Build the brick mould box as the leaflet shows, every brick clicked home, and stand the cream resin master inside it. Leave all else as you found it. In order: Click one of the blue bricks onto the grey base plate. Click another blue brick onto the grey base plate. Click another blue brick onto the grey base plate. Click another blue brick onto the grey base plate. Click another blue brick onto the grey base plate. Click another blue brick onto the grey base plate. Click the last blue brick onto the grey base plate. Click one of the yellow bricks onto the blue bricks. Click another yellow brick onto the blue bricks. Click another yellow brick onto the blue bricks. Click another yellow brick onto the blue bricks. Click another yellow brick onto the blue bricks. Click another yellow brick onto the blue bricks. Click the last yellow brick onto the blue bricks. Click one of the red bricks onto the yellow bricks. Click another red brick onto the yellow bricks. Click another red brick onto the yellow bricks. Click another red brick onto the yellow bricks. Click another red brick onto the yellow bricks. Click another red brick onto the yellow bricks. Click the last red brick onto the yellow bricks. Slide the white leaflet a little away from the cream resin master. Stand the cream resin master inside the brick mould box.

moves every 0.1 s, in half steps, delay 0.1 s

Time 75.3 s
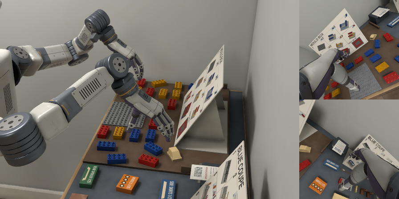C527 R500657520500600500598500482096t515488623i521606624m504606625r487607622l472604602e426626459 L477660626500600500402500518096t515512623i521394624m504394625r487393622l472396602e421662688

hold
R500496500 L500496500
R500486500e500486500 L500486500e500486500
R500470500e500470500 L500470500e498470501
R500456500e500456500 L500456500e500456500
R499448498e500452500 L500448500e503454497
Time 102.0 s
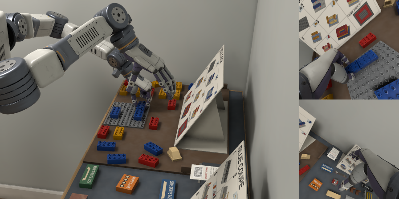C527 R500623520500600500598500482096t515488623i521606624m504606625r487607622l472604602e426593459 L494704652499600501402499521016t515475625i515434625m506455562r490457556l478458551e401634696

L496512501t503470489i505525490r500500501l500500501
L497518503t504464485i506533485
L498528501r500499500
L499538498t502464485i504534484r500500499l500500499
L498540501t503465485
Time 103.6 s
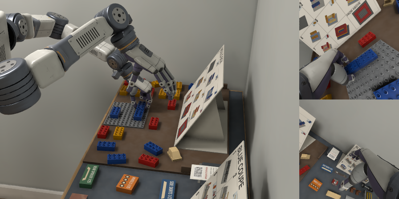C527 R500624520500600500598500482096t515488623i521606624m504606625r487607622l472604602e426593459 L494706653500600501402499520020t515479624i516431624m506455562r490457556l478458551e401635696

Lt502479496i502517496m500502509r500502508l501502507
L502498499500498500500t500496501i499501501m500501510r500502509l501502508
Lt500496499i500503499r500500503l500500503
Lt501483495i502517495m500499500r500500499l500500499
Lt503469489i504529488m500500497r500500497l501500497
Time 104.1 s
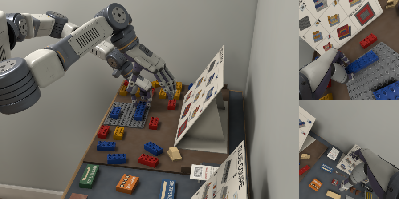C527 R500624520500600500598500482096t515488623i521606624m504606625r487607622l472604602e426593459 L494704652500600500402500518016t515475624i515432625m507457574r490460566l478461560e401634696

Lt504468488i505531487l501499497
Lm500500497r500500497l501499497
L500494500t504468488m500500497r500500497
L500486500t503470489i505528489m500500497l500500498
L500478503500498500500t503473491i505525491m500500497r500500497l500500498
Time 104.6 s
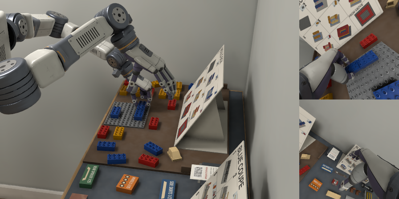C527 R500624520500600500598500482096t515488623i521606624m504606625r487607622l472604602e426593459 L494704652500600500402500518013t515474624i515434624m507456569r490460561l479460555e401634696

L501474507500496500500t502477493i503522493m500500497l500500498
L499478508500496500500t501480494i501520494m500500497r500499497l500499498
Lt502481495i500519494m500500497l500499498
Lt502483496i502517495m500499498
Lt502486497i501515496m500499498r500499499l500499499
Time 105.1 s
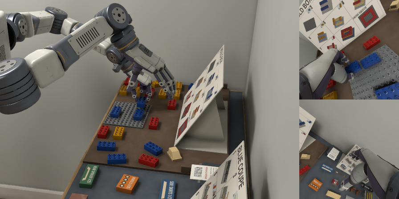C527 R500624520500600500598500482096t515488623i521606624m504606625r487607622l472604602e426593459 L494699654500600500401500516014t515474624i516433625m507456564r490459557l478459552e400630697

Li501514496m500499499
Lt502488497i501512497r499499499
L500502500t502489497i502511497r499499499
L502504499500502500500t501489497
L503504500500504500500t501488497i502512497
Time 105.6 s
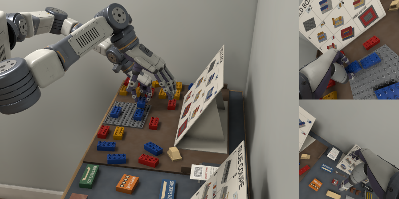C527 R500624520500600500598500482096t515488623i521606624m504606625r487607622l472604602e426593459 L494700654500600500401500516015t515475624i515433625m507455563r490458556l478458551e400630697

L503506500500506500500t501484496i502515496r500499500
L500512497t502480494i503519494
L499520496
L498524494t502479494i503520494
L501522494
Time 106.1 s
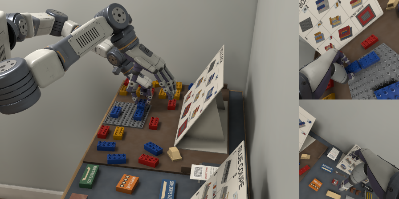C527 R500624520500600500598500482096t515488623i521606624m504606625r487607622l472604602e426593459 L494703653500600500402500519015t515474624i516433625m507455563r490457556l478458551e400632696

L506514495
L512506496
L503506495t502480495i502518494
L495508497t503475493i502520493
L493512501t504465486i504531486
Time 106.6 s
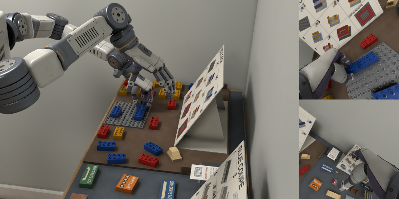C527 R500624520500600500598500482096t515488623i521606624m504606625r487607622l472604602e426593459 L495705652501600500402500519015t514475624i516434625m507455563r490457556l478458551e401636695

L497518503t505464486i505533485
L498528501i505534484
L498538501
L500540503
Lt505464485i505533485
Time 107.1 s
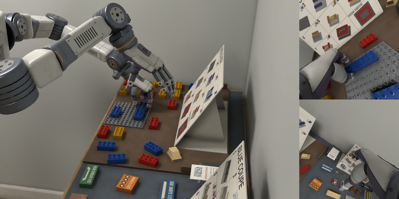C527 R499623520500600500598500482096t515488623i521606624m504606625r487607622l472604602e426593459 L495706652502600500402502519014t514474624i516435625m507455563r490457556l478458551e401636695

hold
hold
hold
L497522503t503480495i503517495
L497514503t501500500i501500500
L498506504t500502500i500498500
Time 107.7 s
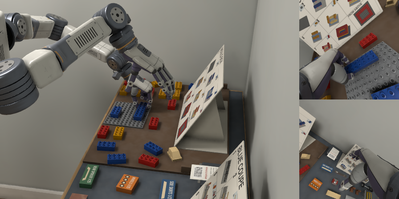C527 R499624520500600500598500482096t515488623i521606624m504606625r487607622l472604602e426593459 L495706652502600500402501519015t514475624i516434625m507455563r490457556l478458551e401637695

L500498503t500504500i500497500
L498476501t500507500i499494500m500501503r500501502l500501501
L494454502t501504500i500496500m500501505r500500503l500500502
L472446507t501513500i500485500m500501507r500500504l501502505
L445456511t501517500i500482500m500500506r500501504l500501503
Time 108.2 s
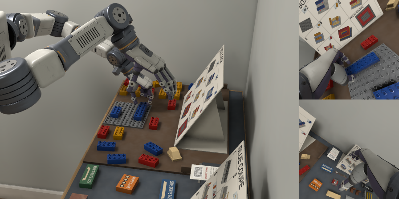C527 R500624520500600500598500482096t515488623i521606624m504606625r487607622l472604602e426593459 L494701653500600500402500519024t514481624i515427625m507456566r490457558l478459553e401633696

L429468513m500500506r500500504l501502505
L430478512t500508500r500502505
L454488506l501501503
Lr500502503
Lm499500501l500500501
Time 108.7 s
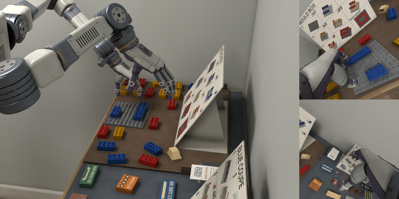C527 R500624520500600500598500482096t515488623i521606624m504606625r487607622l472604602e426593459 L480694655501600500402501519048t515497624i515410625m507457573r490459565l479461558e398603699

L501502502r500500501
hold
B500500497
B500500486
B500499472
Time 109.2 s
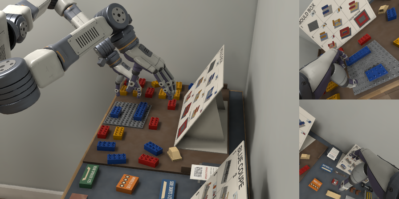C527 R500624519500600500598500481096t515488623i521606624m504606625r487607622l472604602e426593459 L480694654500600500402500519048t515497624i515410625m506457574r490460566l478461559e398602699

B500499457
B500498445
B500498435
B500498429
B500499427
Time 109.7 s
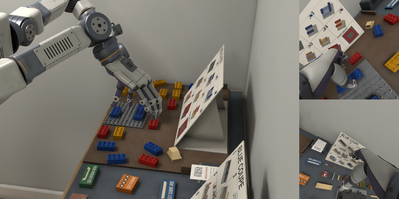C527 R488624491500600500593500463096t515488623i521606624m504606625r487607622l472604602e407593447 L495694627500600500407500538048t515497624i515410625m506457574r490460566l478461559e420602688

B501499428
B501498433
B500498439
B500499449
B501499462
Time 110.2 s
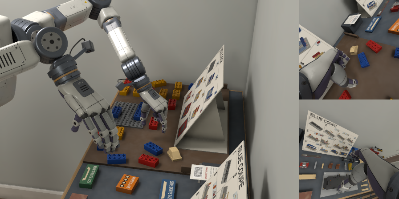C527 R466624458500600500581500441096t515488623i521606624m504606625r487607622l472604602e375593436 L506694588500600500420500559048t515497624i515410625m506457574r490460566l478461559e449602665

B501499477
B500500490
hold
hold
hold
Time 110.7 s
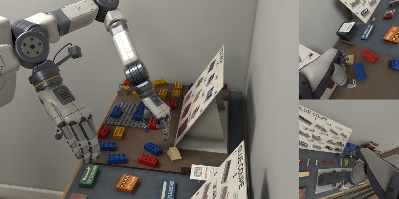C527 R459624451500600500577500436096t515488623i521606624m504606625r487607622l472604602e365593434 L507694579500600500423500564048t515497624i515410625m506457574r490460566l478461559e457602657

hold
hold
hold
hold
L499500506
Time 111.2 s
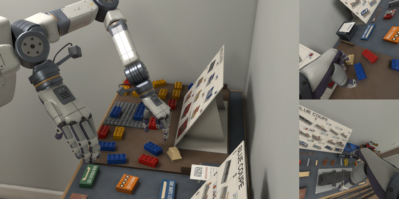C527 R459624451500600500577500436096t515488623i521606624m504606625r487607622l472604602e365593434 L507694579500600500423500564048t515497624i515410625m506457574r490460566l478461559e457602657

L501498527503498497500
L504496553508496494500
L507494579511496491500
L509492598514494489500
L511492609516494487500
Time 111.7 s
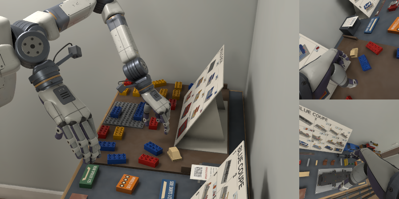C527 R459624451500600500577500436096t515488623i521606624m504606625r487607622l472604602e365593434 L508693591505600505422500562048t515497624i515410625m506457574r490460566l478461559e455594657

L512494611516494487500
L515496611514494489500
L516498610517494489500
L518498609517494489500
L519500610517492489500
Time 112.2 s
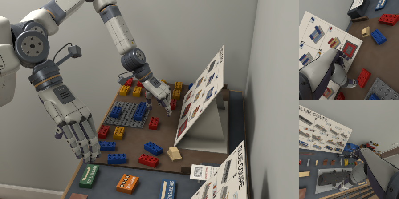C527 R459624451500600500577500436096t515488623i521606624m504606625r487607622l472604602e365593434 L512692619514597520419500558048t515497624i515410625m506457574r490460566l478461559e445584661

L522500611517492489500
L523502609517494489500
L528502608517494489500
L531504606517494489500
L533504605517494489500
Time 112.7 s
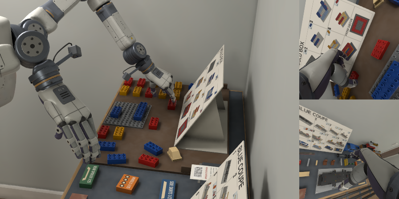C527 R459624451500600500577500436096t515488623i521606624m504606625r487607622l472604602e365593434 L518692648521592534415500553048t515497624i515410625m506457574r490460566l478461559e438585666

L535506605517492489500
L541506603517492489500
L547508601518494491500
L553510598518494491500
L558510595518494491500
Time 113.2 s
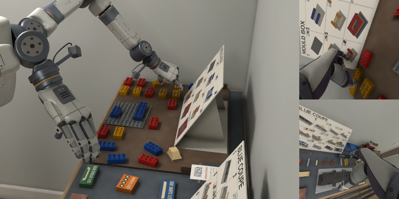C527 R459624451500600500577500436096t515488623i521606624m504606625r487607622l472604602e365593434 L528693675527583549412500548048t515497624i515410625m506457574r490460566l478461559e437592669

L567510587517494489500
L573512582517494489500
L578512568517494492500
L578512556517494492500
L568512537512494493500
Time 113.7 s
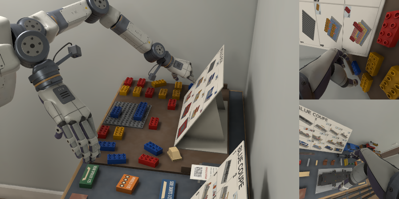C527 R459624451500600500577500436096t515488623i521606624m504606625r487607622l472604602e365593434 L545696697529573561410500544048t515497624i515410625m506457574r490460566l478461559e446607666

L557510523511496494500
L533514512
L512520503
L502518499i500499501
hold
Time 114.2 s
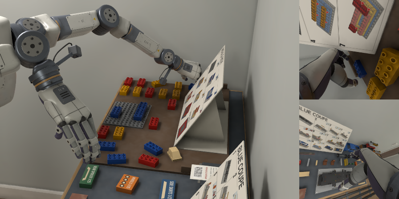C527 R459624451500600500577500436096t515488623i521606624m504606625r487607622l472604602e365593434 L554699702530568567409500541048t515497624i515410625m506457574r490460566l478461559e456617659

hold
hold
hold
hold
hold
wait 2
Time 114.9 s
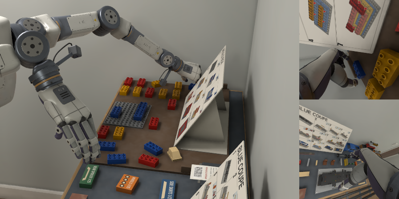C527 R459624451500600500577500436096t515488623i521606624m504606625r487607622l472604602e365593434 L555700702530568566409500541048t515497624i515409626m506457574r490460566l478461559e457617658

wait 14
L505514506e508518488
L510528515502502499500
L513536523
L512536524500500500500t500494500i500504499
Re500498500 L507526518i500509499e458608511
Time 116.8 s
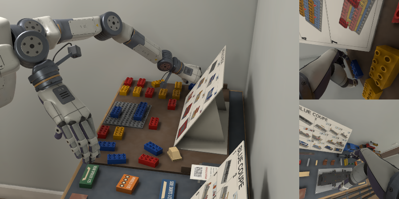C527 R459624451500600500577500436096t515488623i521606624m504606625r487607622l472604602e365594434 L556704704531567567409500542048t515497624i515409626m506457574r490460566l478461559e460623654

Re499494498 L503514510i500504500e451594516
Re501490494 Lt500495500i500505500e453568515
Re504494489 Lt501486500i501513500m500500499r500500499l501500499e461554506
Re504498489 Lt502473497i503528496m501500497r500500497l501500497e467556501
Re504498489 L502500499t503463492i504538491e470556498
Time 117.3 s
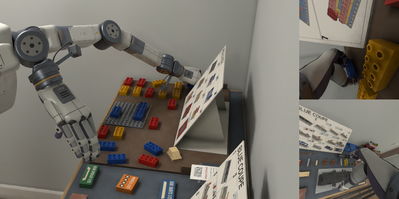C527 R459623451500600500577500436096t515488623i521606624m504606625r487607622l472604602e365593436 L557707707531566568409500541039t515491624i515416625m506457574r490460566l478461559e458631656

Re504498489 Lt502466493i503534492m500500497r500500497e470556498
Re504496489 Lt502468494i502532493m500500497r500500497l501499498e470556498
Re504496489 Lt502472495i501529494m500500497l501499498e470556498
Re504496489 L500494503t503477496i502524496m500500497r500500497l500499498e470548501
Re504498489 L500466503t502483498i502518498m500500497r500500497l500500498e468510515
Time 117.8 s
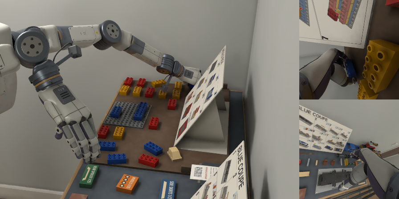C527 R459624451500600500577500436096t515488623i521606624m504606625r487607622l472604602e365594436 L557707707531567568409501541037t514489625i515417625m506456569r490460561l479460555e458631656

L502438499t501487499i502513499m500500497l500500498
Re502496490 L500438487497502503500t500490499i501510499m500500497r500499497l500499498e482448519
L497454474497500503500t500492500i500508500m500500497l500499498e495438509
Re501490492 L492464478499496498500t500490499i501510499m500499498
L479500486500492500500t500486499i501514499r500499499l500499499e501460502
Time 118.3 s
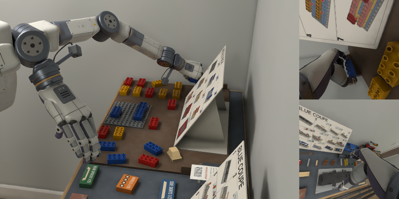C527 R459623451500600500577500436096t515488623i521606624m504606625r487607622l472604602e365592435 L557698705531568567409500542039t515491624i515417625m506456565r490459558l478459552e456621658

L476496502503488497500t501480498i502519498m500499499e509446495
L466482512503484495500i501520498r500499499
L449468487505474496500t501480498r499499499
L428458458505466496500i501519498
L418442440507458492500e371680499
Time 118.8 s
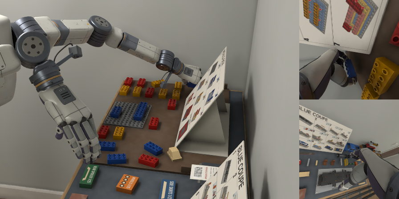C527 R459624451500600500577500436096t515488623i521606624m504606625r487607622l472604602e365593434 L553703697527571565408498540039t514490624i515418625m506455563r490458556l478458551e446631663

L416442427508456491500t501481498i501518498r500499500e403652472
Re498498501 L426468414505462496500e451606470
Re497490500 L444492401504468499500e485562478
Re501490494 L450498396506464495500e499540473
Re502496490 L441498375507456492500t501482498i502517498e503538462
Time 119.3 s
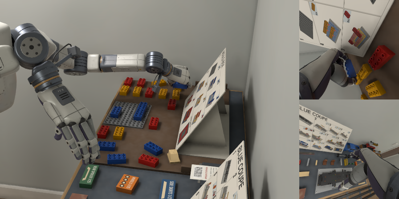C527 R459624451500600500577500436096t515488623i521606624m504606625r487607622l472604602e365594435 L536695680509570570401497516039t514490624i514418625m506455563r490457556l478458551e427663662

Re502498490 L425500339511444491500e506552449
Re502498490 L416500319514434489500e512556439
Re502498490 L409502291518424488500t501483498e522562426
Re502498490 L404504265522414485500e531568414
Re502498490 L399508243526404484500e542568399
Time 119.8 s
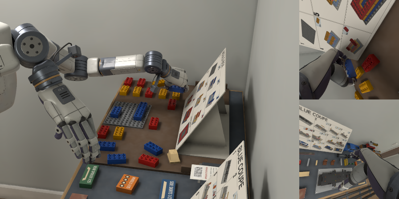C527 R459624451500600500577500436096t515488623i521606624m504606625r487607622l472604602e365593435 L531694670502575566401492512039t514490624i515417625m506455563r490457556l478458551e427667658

Re502498490 L390510199526392484500t501483499i501516499e557576380
Re504498492 L381512162529382485500t501484499i501515499e568582361
Re504498492 L374514125527372486500t501485499i501514499e581588343
Re504498492 L380514117535368482500t501483499i502517498e589582336
Re502498490 L385516126541364480500t501481498i502519497e592572337
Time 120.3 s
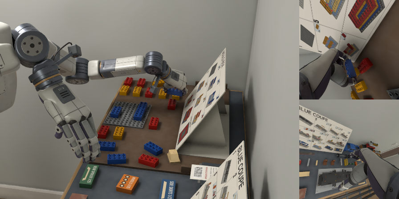C527 R459624451500600500577500436096t515488623i521606624m504606625r487607622l472604602e365594435 L529695664498578563401489511039t514490624i515417626m506455563r490457556l478458551e429670656

Re502496490 L384518112541360480500e599574329
Re502496490 L380520094541356480500i501518498e607574320
Re502498490 L379522077541352480500t501482498i501516498e614574309
Re502498490 L377534055541346480500t501483499i501515499e619578297
Re504498492 L375552034542340482500t501484499e624582283
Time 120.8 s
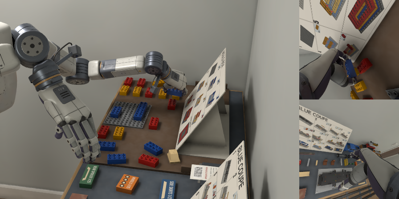C527 R459624451500600500577500436096t515488623i521606624m504606625r487607622l472604602e365594435 L529695664497578563401488510039t514490624i516418625m506455563r490457556l478458551e429670656

Re504496492 L374566029542338482500t501485499i501514499e619590277
Re504498492 L374578029t501483498i501517498e613594276
Re504498492 L374586029t501481498i501519498e609598274
Re502498490 L374594027e606600274
Re502496490 L374598027e603602274
Re502496490 L374600027t501484499i501516499e602604272
Re502498490 Lt500493500i500507500e602604272
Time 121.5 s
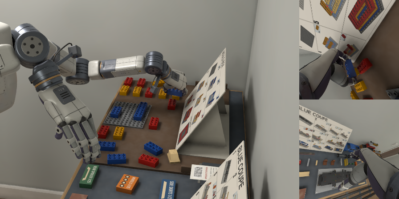C527 R459624451500600500577500436096t515488623i521606624m504606625r487607622l472604602e365593435 L529695664497578563401488511039t514490624i515417625m506455563r490457556l478458551e429670656

Re502498490 Lt500501500i500499500e600604273
Re504498492 Lt500503500i500497500e600604273
Re504498492 Lt500504500i500495500e602604272
Re504498492 Lt500506500i500494500m500501504r500502503l501502502e602604272
Re504498492 Lt501504500m500502507r500503504l500501503e602604272
Re502498490 Li500498500m500502508r500502507l501502506e602604272
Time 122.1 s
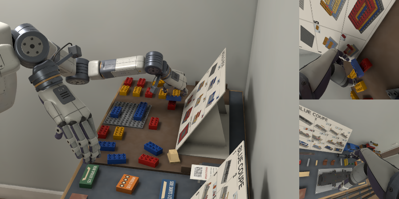C527 R459624451500600500577500436096t515488623i521606624m504606625r487607622l472604602e365594435 L529695664497578563401488511046t514495624i515412626m506455564r490457557l478458551e429670656

Re502496490 Lm500500506e602604272
Re502496490 Lm500499504r500500504l500500503e602604272
Re502498490 Lm500499503r500500502l500500502e602604272
Re502498490 Lr500500502l500500502e602604272
Re504498492 Lr500500502e602604272
